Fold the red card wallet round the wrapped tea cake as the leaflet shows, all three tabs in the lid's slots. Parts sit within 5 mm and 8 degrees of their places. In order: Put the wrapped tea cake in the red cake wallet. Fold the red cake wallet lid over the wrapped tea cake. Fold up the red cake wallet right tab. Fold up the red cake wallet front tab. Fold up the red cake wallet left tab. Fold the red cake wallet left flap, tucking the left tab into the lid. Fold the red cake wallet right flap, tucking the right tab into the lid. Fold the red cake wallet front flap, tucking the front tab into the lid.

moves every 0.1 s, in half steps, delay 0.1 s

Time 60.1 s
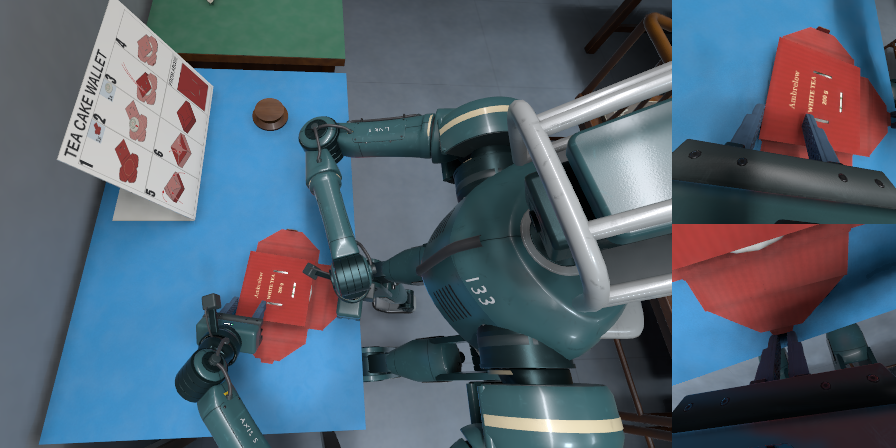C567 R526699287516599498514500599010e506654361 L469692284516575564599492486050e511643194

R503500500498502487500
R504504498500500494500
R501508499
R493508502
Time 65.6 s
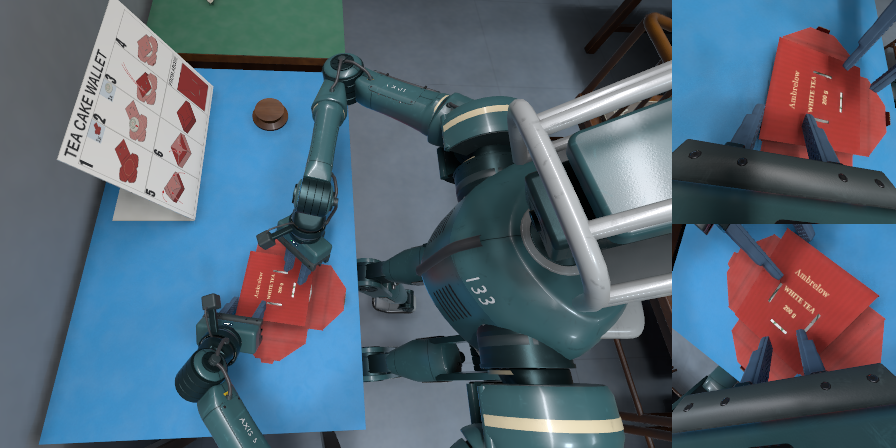C567 R492686297485589458428519566036e516641393 L468692284516575564599492486050e511643194

R455502516489468512504
R455502516488466513500
R455502516488466513504
R455500516488466513500
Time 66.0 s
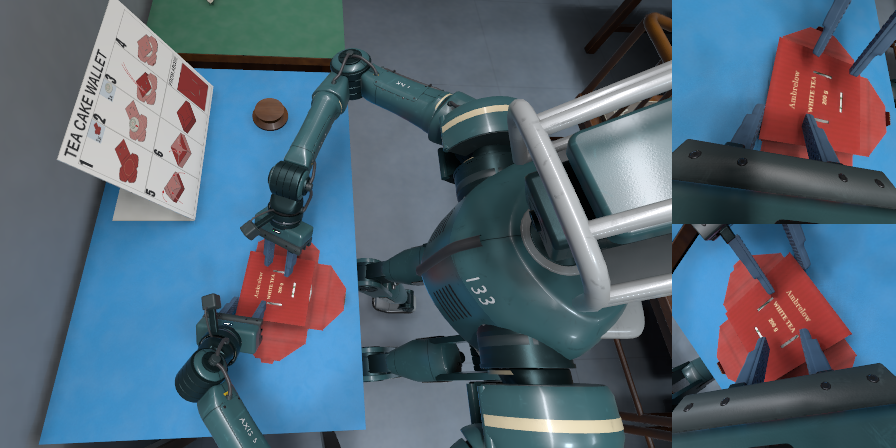C567 R483686301488584447412517545044e521642398 L468692284516575564599492486050e511643194

R458500516488466513505
R458502516488466513500
R462506514489470512500
R472522510493478507500
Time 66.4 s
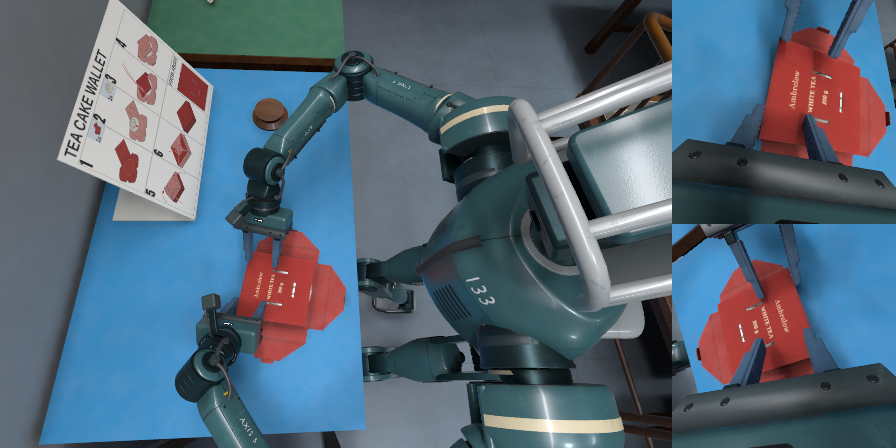C567 R475686304495578438403511522050e522644399 L468692284516575564599492486050e511643194

R485534505496488504500
R494528503
hold
hold
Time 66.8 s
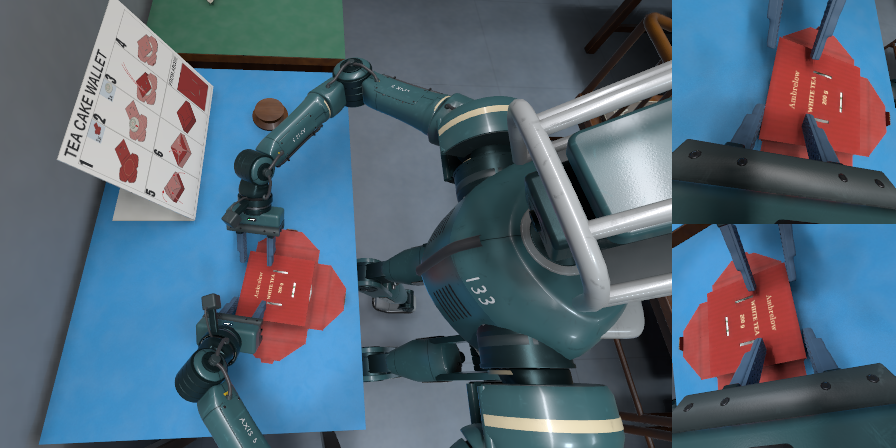C567 R472691305498576435401509514050e522648398 L468692284516575564599492486050e511643194

hold
R500504494500498500500
R501508490
R501512493501498499500
R501512499
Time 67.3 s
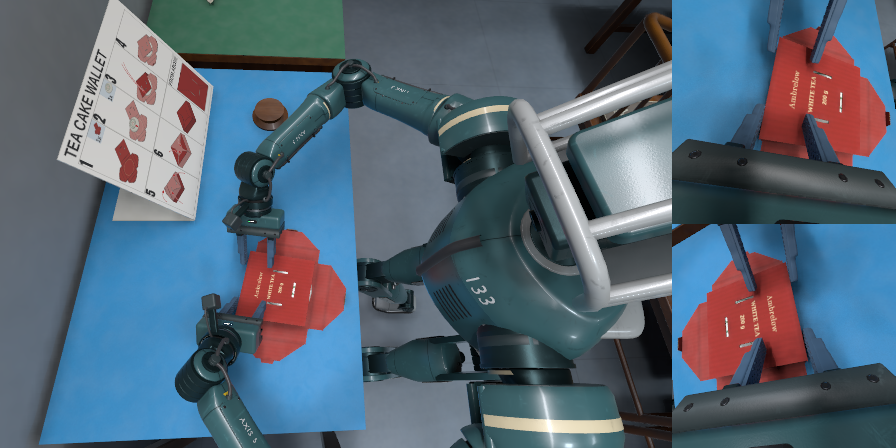C567 R472692304498576435401509513050e522648397 L468692284516575564599492486050e511643194

R501512499
R500514500 L504518498
L504504498
L504486496
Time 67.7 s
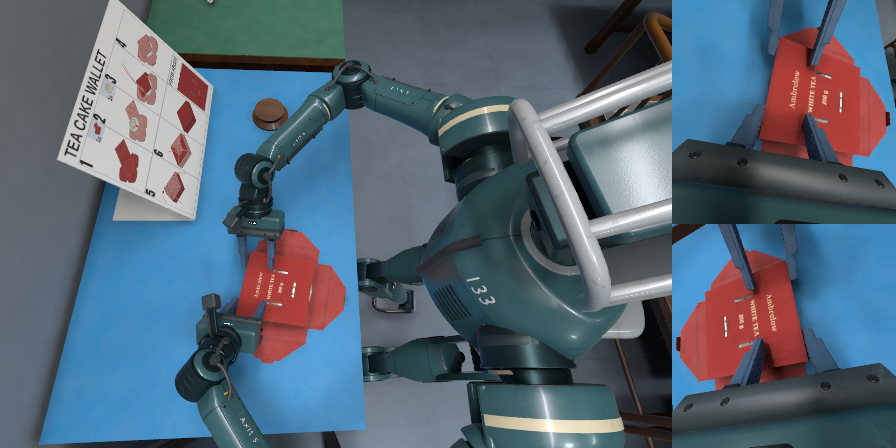C567 R472693304499576435401509513050e522649397 L469692284515576564599492486050e511643194

L500472476
R501512501 L497468456497500503493
R503512500 L499488448486500506500
R506512500 L508508453475502507493
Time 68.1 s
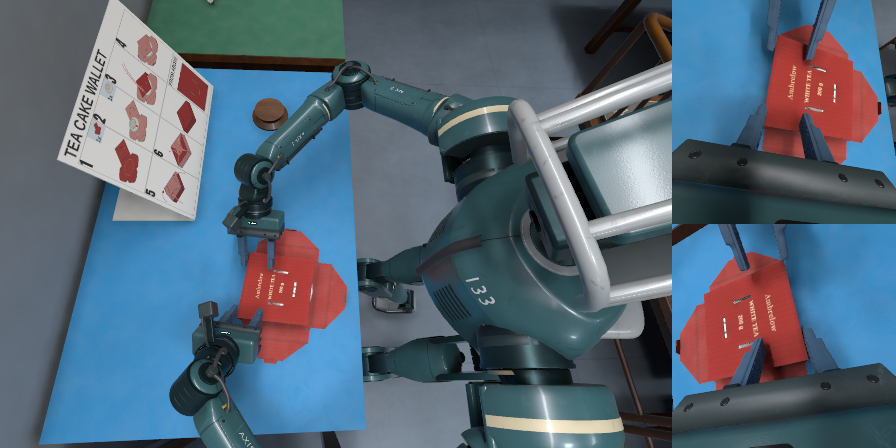C567 R472693304499576435401510513050e522649397 L469687277514577562599492487043e512640190

R508510500 L514516456468502508500
R508510500 L514516453466500507494
R508512500 L514514453466502507500
R506514500 L514514456466502507494
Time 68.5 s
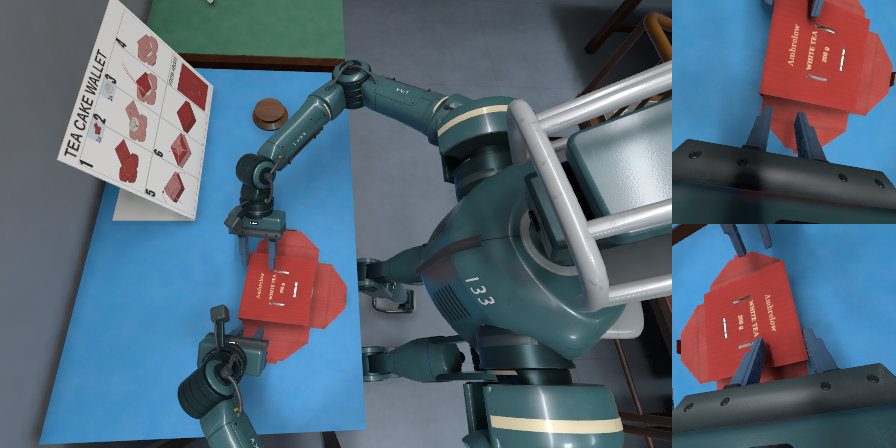C567 R473692304498576435401509513049e522649397 L471690268510590543599495487030e514634187

L514516456465502508500
L514514453465500508494e499470499
L514514453466500507500
L512512454466500507494
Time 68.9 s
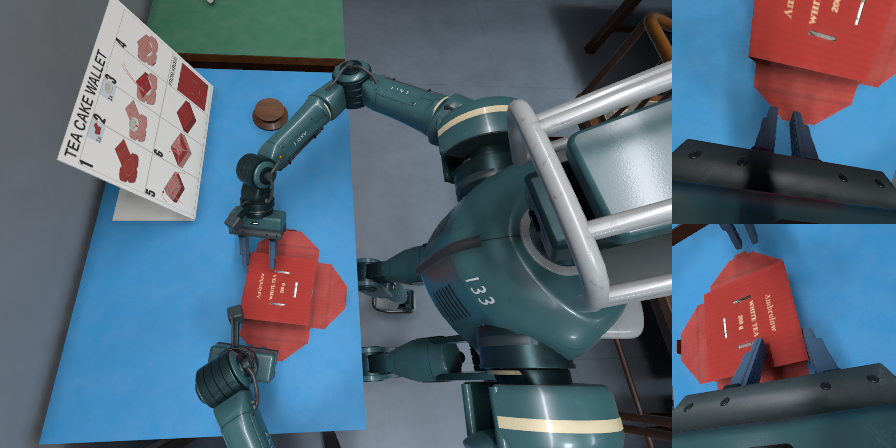C567 R473692304498576435401509513049e522649397 L474693258504598519599498487018e514629186

L514512453466502507500
L512512457469502507500
L507522471479500505500
L502530489
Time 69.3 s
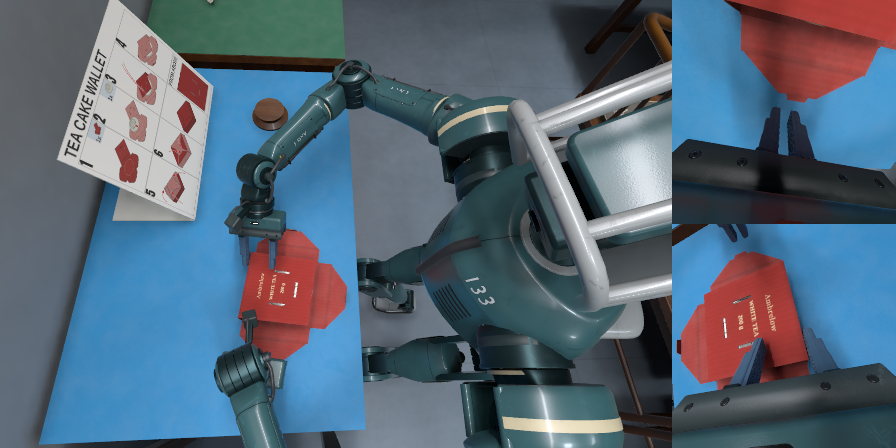C567 R473692304498576435401509513049e522649397 L477696249499600497599500487012e513625186

L501532499499500499500
L500528503
L499518501
hold
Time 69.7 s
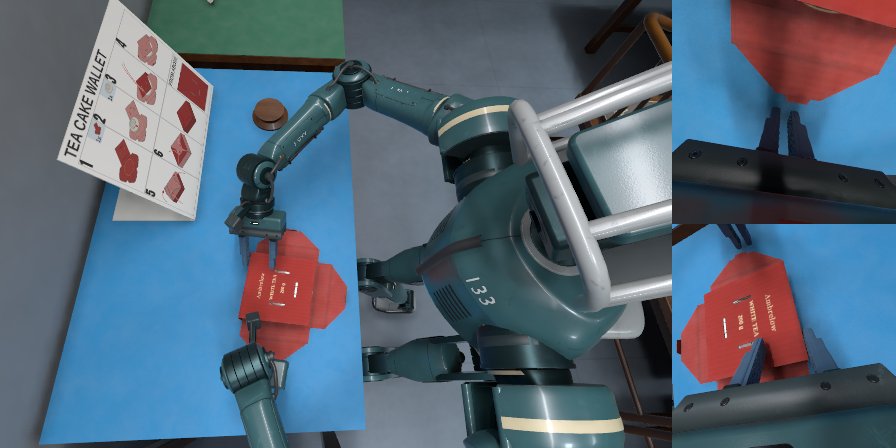C567 R473692304498576435401509513049e522649397 L477700248499600495599500487012e513627187

hold
R503518500 L512510508500494500500
R503520500 L522506515499488499500
L522504523
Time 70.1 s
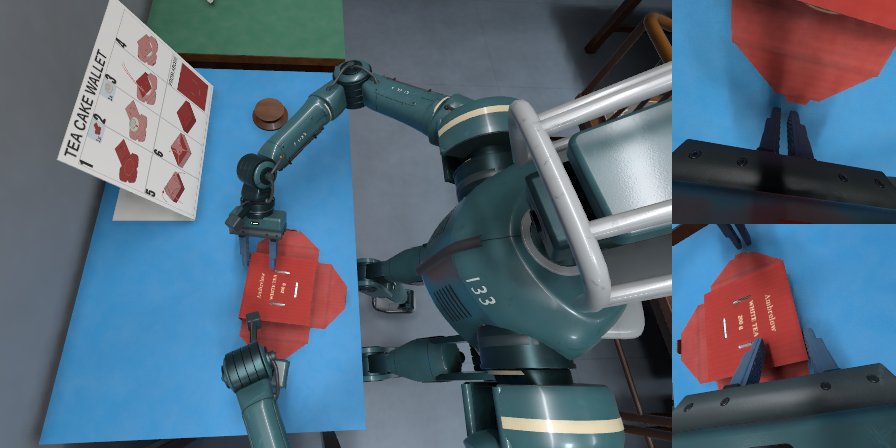C567 R473693304498576435401509513050e522649397 L478700248498600494600501490011e513627187

L515504522501498499500
L505504515
hold
hold
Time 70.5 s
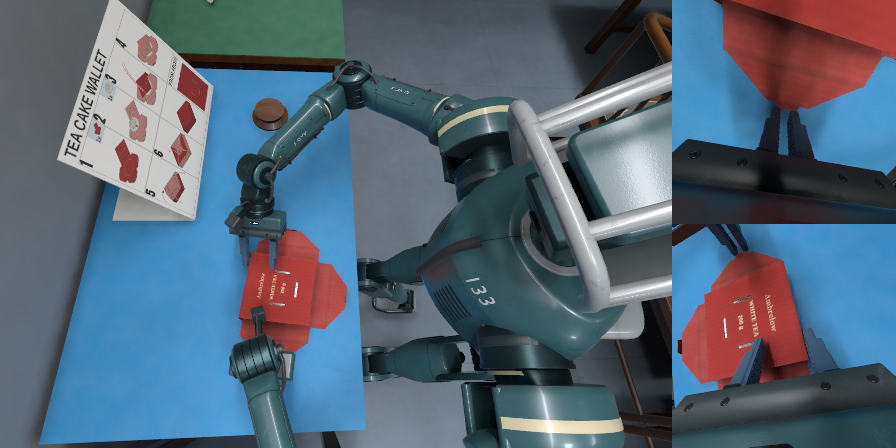C567 R473693304499576434401510513050e522649397 L480700251499600494600501493012e512627188

L500504506
hold
L500500506499500499500
L500496506493500499500
L500494508483500501500
L500494508476500502500
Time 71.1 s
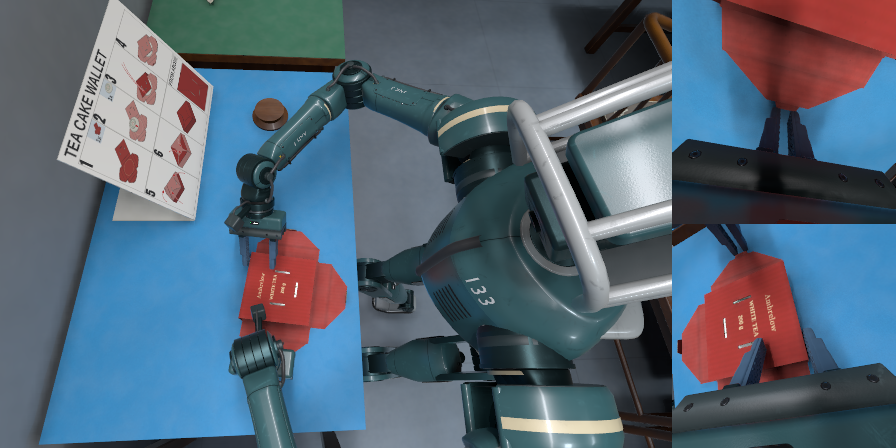C567 R473693304499575434401510513050e522649397 L480699251499599489600500493011e511627190

L500496503479500502500
L498498496487500499500
L500504494496500499500
L499510499
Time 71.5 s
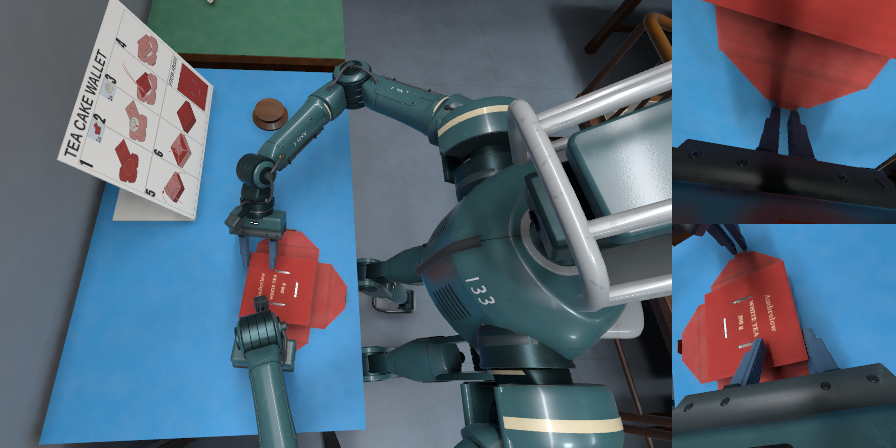C567 R473693304499575434401510513050e522649397 L480699250498597476600500493012e507625196

L500508506
L500504511
L499504513
hold
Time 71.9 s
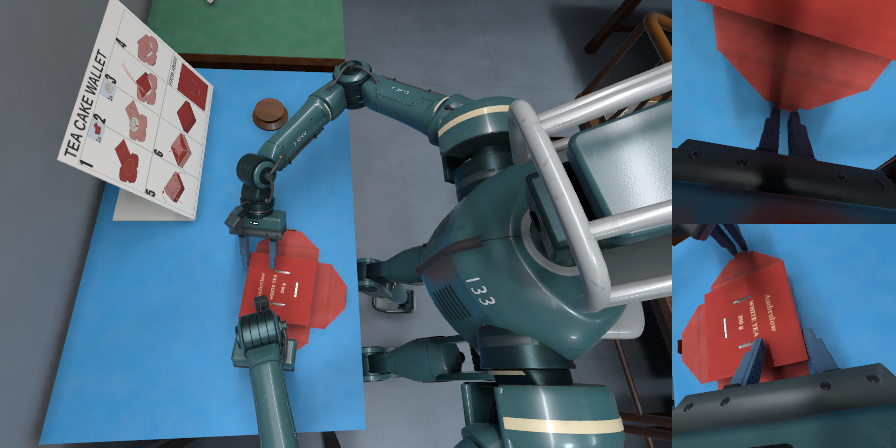C567 R473693304499576434401510513050e522649397 L480699251498597475600500493012e507626197

L499502510497500500500
L499500510494500500500
L499498510489502500500e488492527
L499496513486502501500e484488535
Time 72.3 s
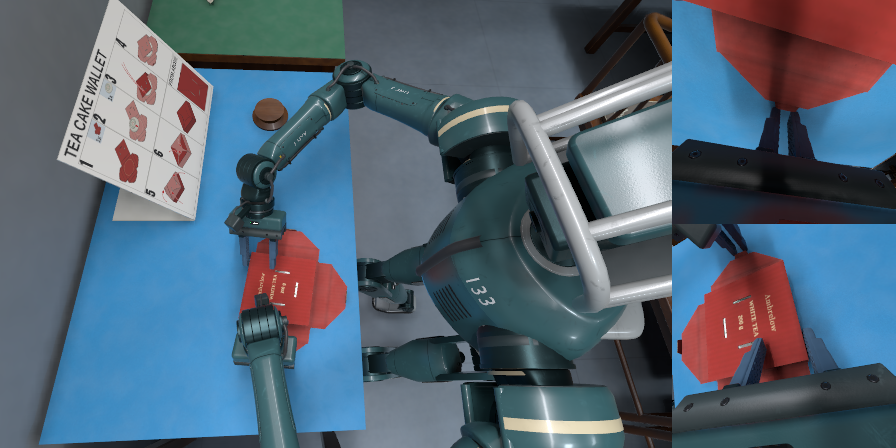C567 R473693304499576434401510513050e522649397 L480699251498596471600500493012e506626199

L499494513489500500500
L499494516494500500500
L499498513500500500500
L499500510508500500500
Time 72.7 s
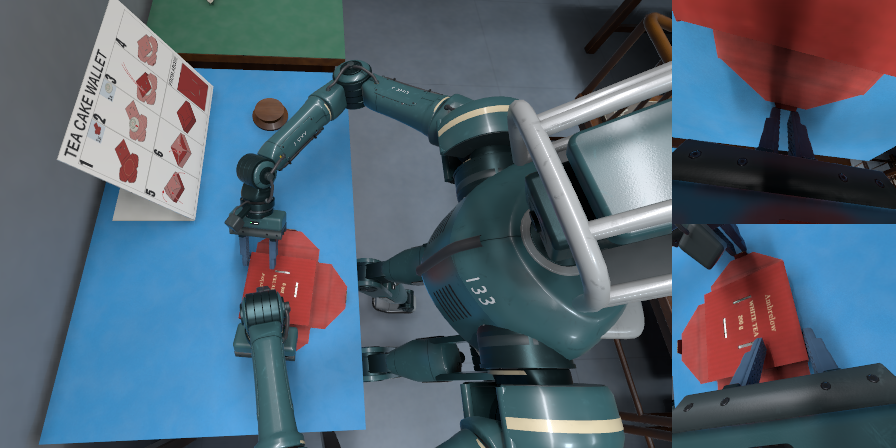C567 R473693304499575434401510513050e522649397 L481698253497593463600500492012e503624204

L499502507523500499500
L499506507532500497500
L500510506538500497500
L500512506538500497500
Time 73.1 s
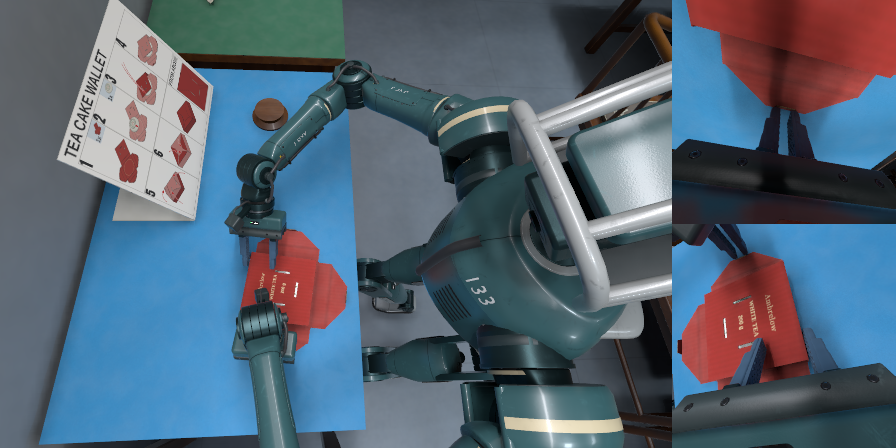C567 R473693304499575434401510513050e522649397 L480698254498598479600500492012e506625199

L500510503531500496500
L499510501521500498500
L499510501511500500500
hold
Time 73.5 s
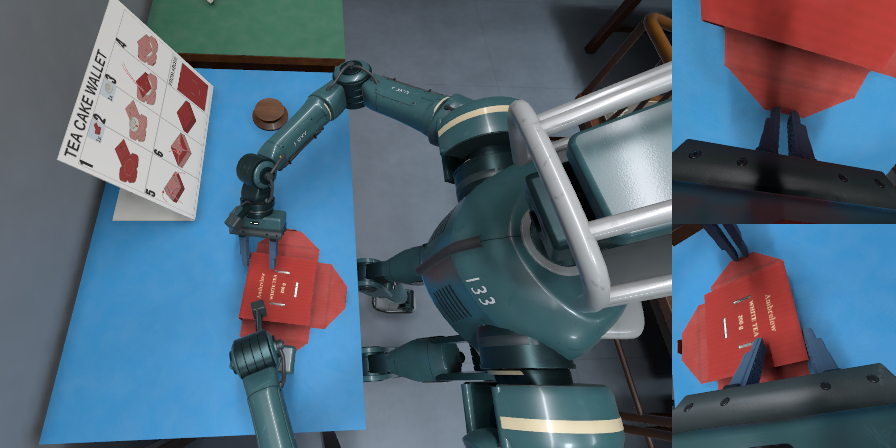C567 R473693304499575434401509513050e522649397 L481699255500600499600500492012e511628189

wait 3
L500506500
L500498497
L498490493
L497484486
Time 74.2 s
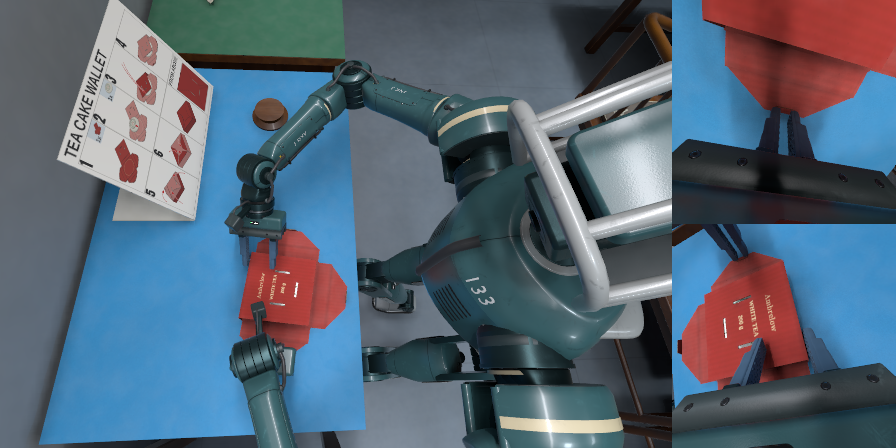C567 R473693304499575434401510513050e522649397 L481699254500600500600500492012e512628188

L498484482
L498490487
hold
hold
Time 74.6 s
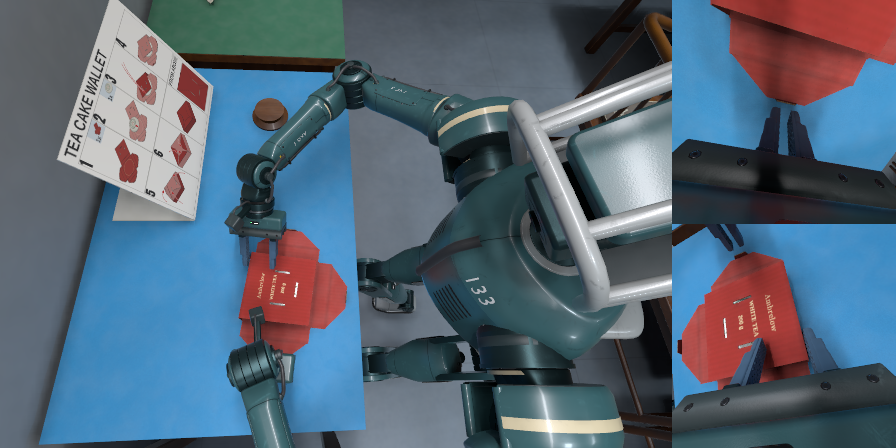C567 R473693304499575434401510513050e522649397 L480696252500600500600500492012e514626186

hold
hold
hold
L510502493494508500500
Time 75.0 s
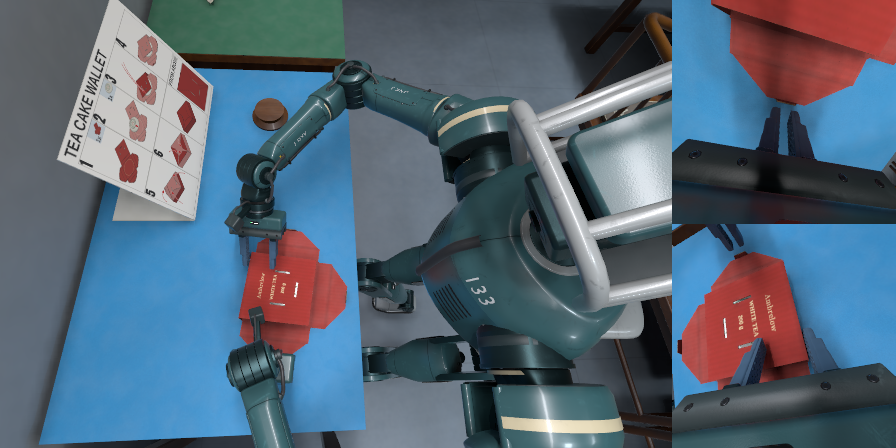C567 R473693304499575434401510513050e522649397 L480696252500600500600500492012e514626186

L518506487490514499500
L514514488492510500500
L504520496497504500500
L500522500
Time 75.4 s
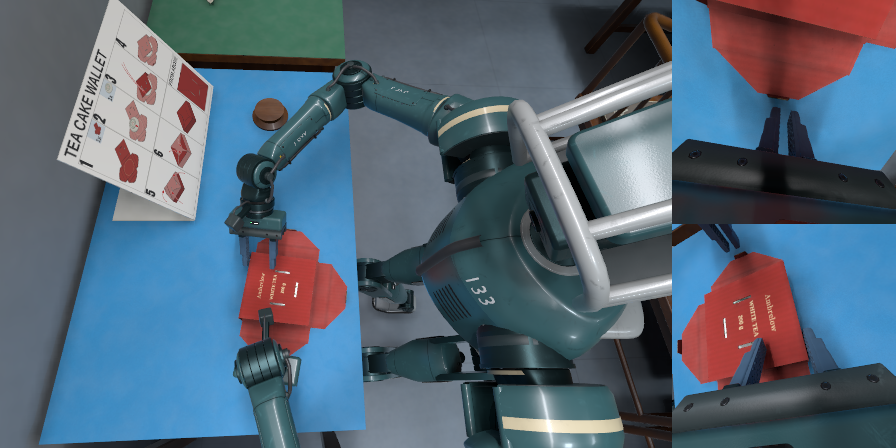C567 R473693304499575434401510513050e522649397 L483698250499600495599500486012e514626186

L499518501
hold
hold
L498506509500506500500
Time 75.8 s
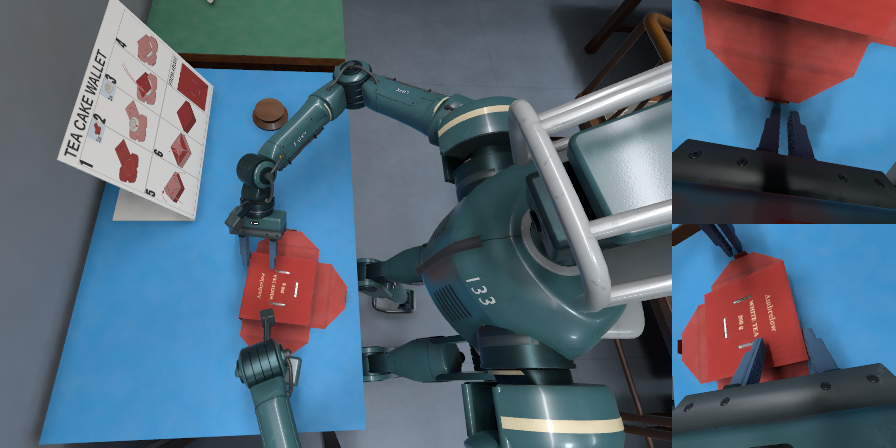C567 R473693304499575434401509513050e522649397 L483700250499600495599500486012e514628186

L496504516500510500500
L497504521
L499504521501504499500
L501504517
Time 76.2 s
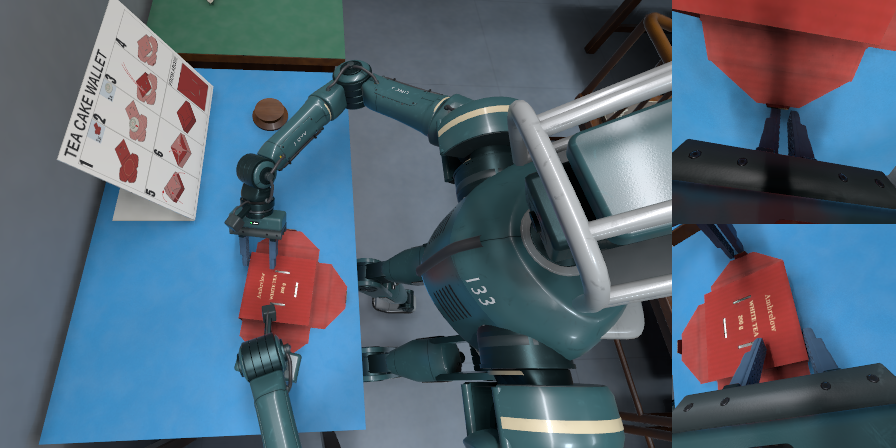C567 R473693304499575434401510513050e522649397 L483700252498600494598500482011e512628188

hold
hold
hold
hold
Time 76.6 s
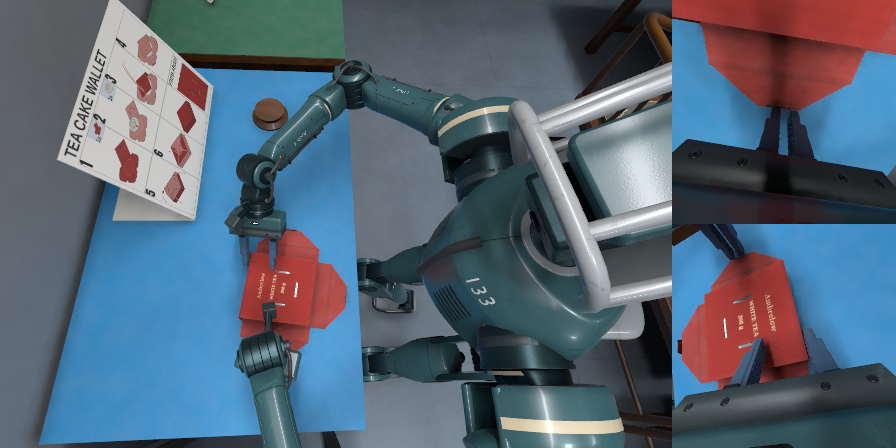C567 R473693304499576435401510513050e522649397 L483700252499600494598500481011e512628189

R503518500 L500504508
R503516500 L500504506504500501500
L500502506505500513500
L499500507505502524500
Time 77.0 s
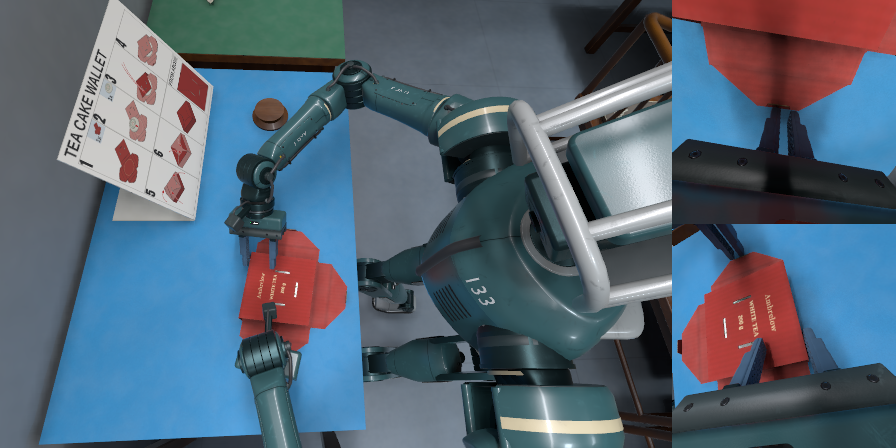C567 R473693304499576435401510513050e522649397 L483700252497600494598502481011e512628188

L499498507508502532500
L499498507511500532500e519496477
L500498508514488524500
L500496508517478511500
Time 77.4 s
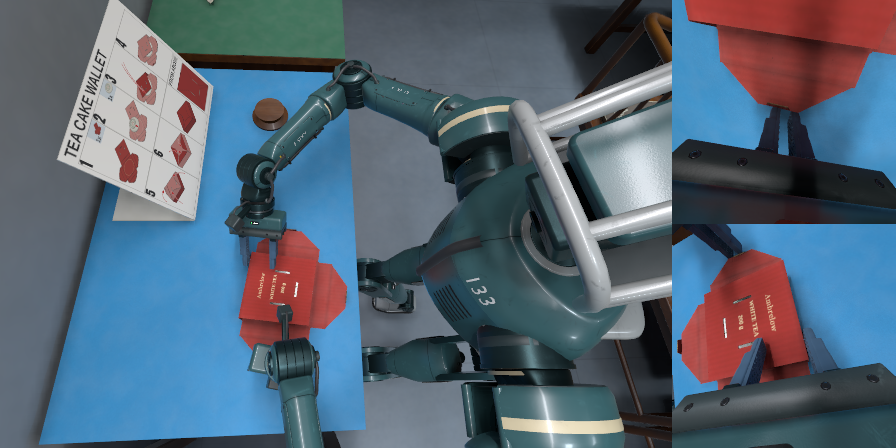C567 R473693304499576435401509513050e522649397 L482699253476597498596524483012e515627184

L502488510516476504500
L502480510511482502500
L501474514506490500500
L501470517504496498500
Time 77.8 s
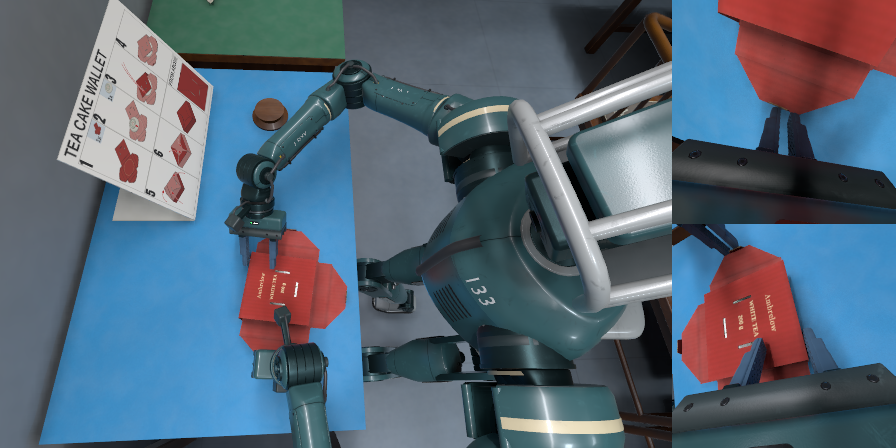C567 R473693304499576435401510513050e522649397 L483696253472596502596528499011e518627181

L501470523506500500500
L501470525510502501500
L502472527511506500500
L501474528514508499500
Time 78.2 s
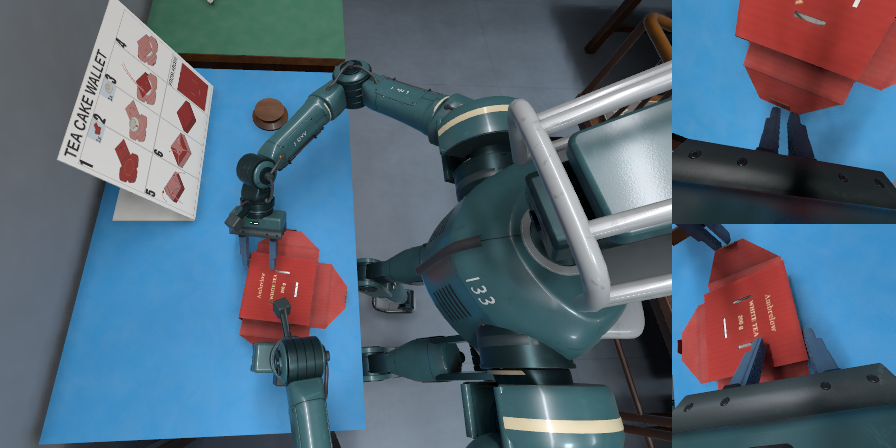C567 R473693304499576435401510513050e522649397 L483690257473596507596527500012e517625182

L501478531511512500500
L501482534511516500500
L499488543513518498500
L499496545515516495500
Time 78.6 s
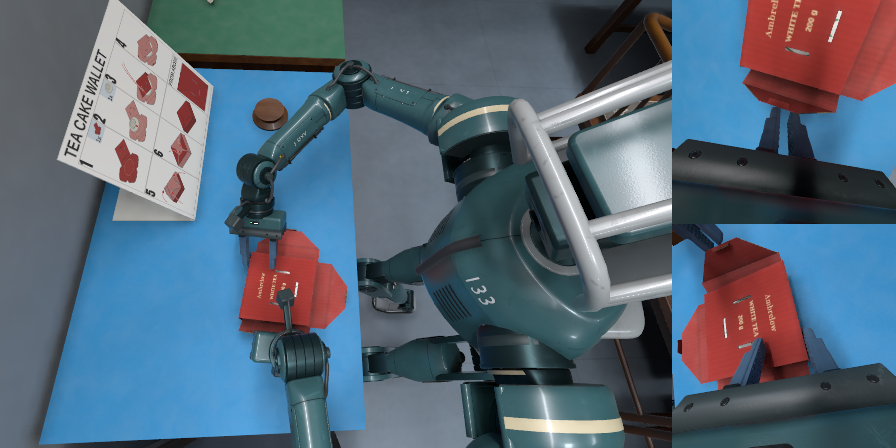C567 R473693304499576435401510513050e522649397 L484685264474595517596527493012e517624182

L500504544515512492500
L503510538515508490500
L503512530515506487500
L501514520515504487500
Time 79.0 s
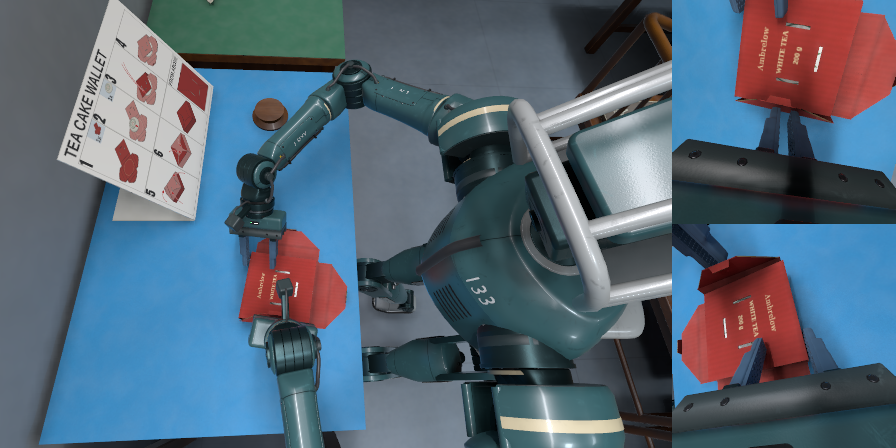C567 R473693304499576435401510513050e522649397 L484686273482594529597522488012e515627185

L501516514509502487500
L500516511507500487500e493504510
L500516511502500489500e491504513
L500516508500500492500e492508512
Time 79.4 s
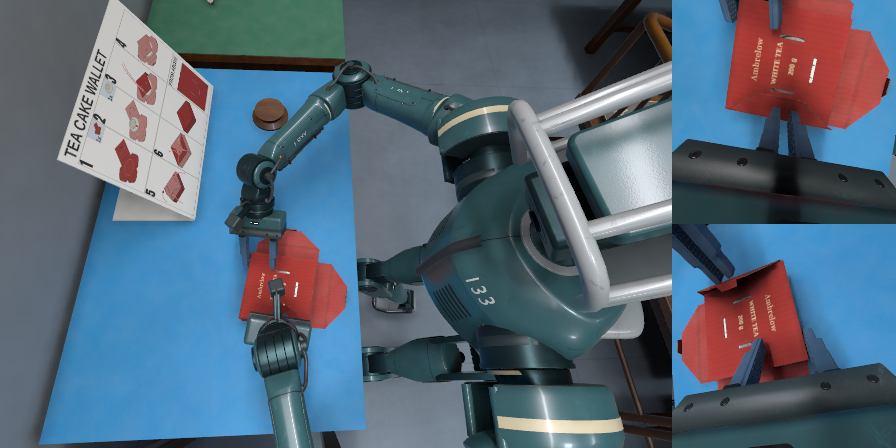C567 R473693304499576435401510513050e522649397 L484689276491593536598514488012e514629185

L502512504500500494500e495506509
L500510500
L501508496
L501506493
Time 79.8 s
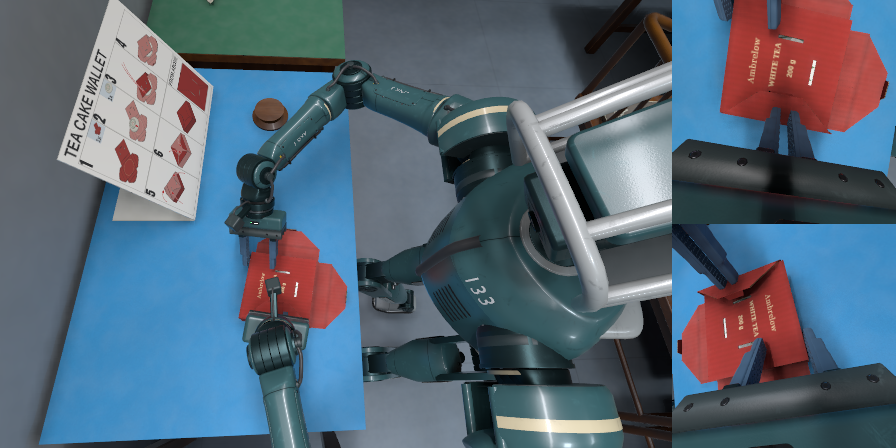C567 R473693304499576435401510513050e522649397 L485690277494593536599511488011e513630187

L500506494
hold
L500506497
hold
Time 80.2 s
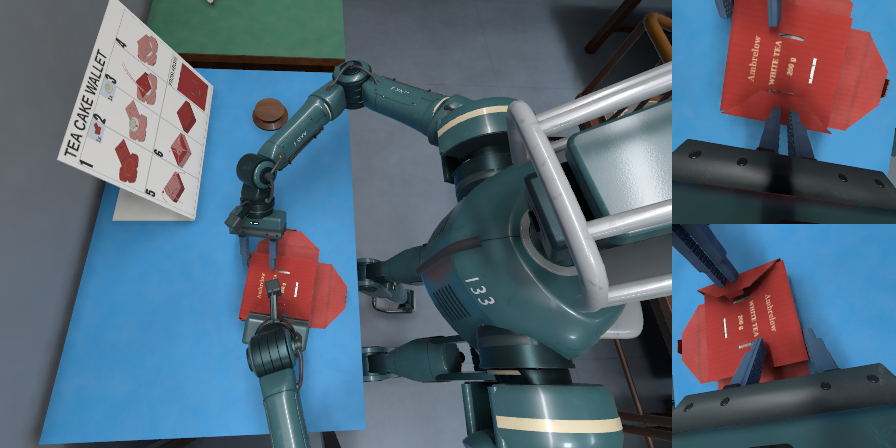C567 R473693304499576435401509513050e522649397 L485690276494593536599511488011e514630186

hold
R503512500
R503508500
R503504500
R503502500
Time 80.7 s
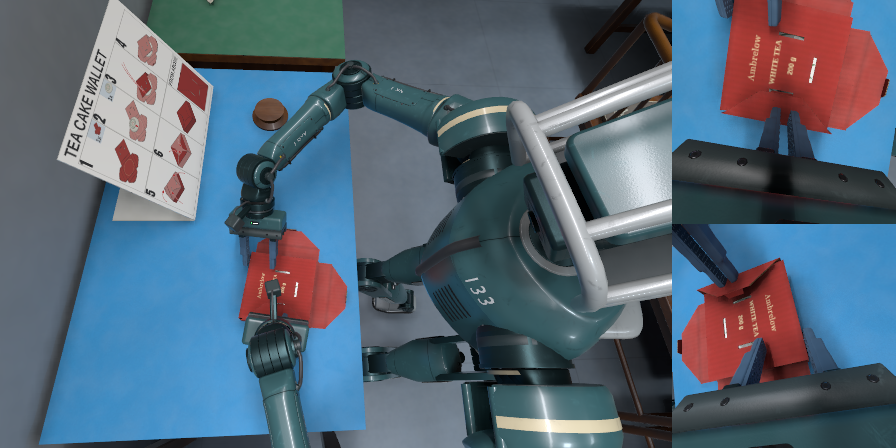C567 R473692304499576435401509513049e522649397 L485690276494593536599511488011e514630186

R500500500500500489500
R500496500498500479500
R499494499
hold
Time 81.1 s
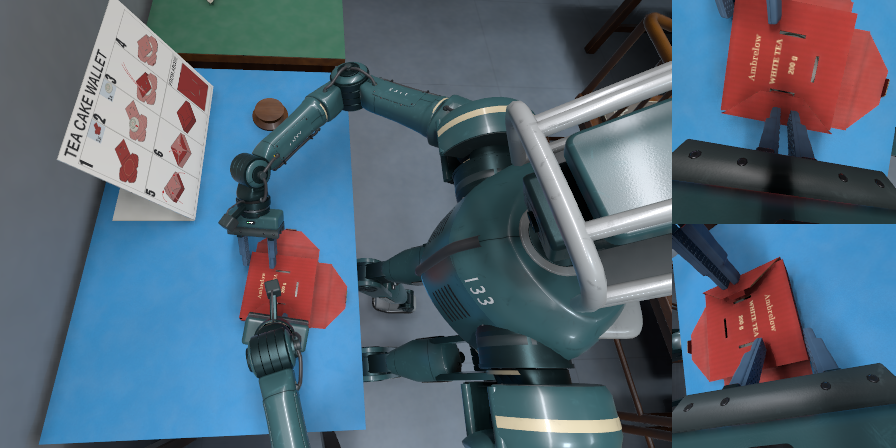C567 R473692304506575434403519513050e521649396 L485690276494593536599511488012e514630186

hold
R500500500
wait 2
L500508500492500500500
L501510501485498502500
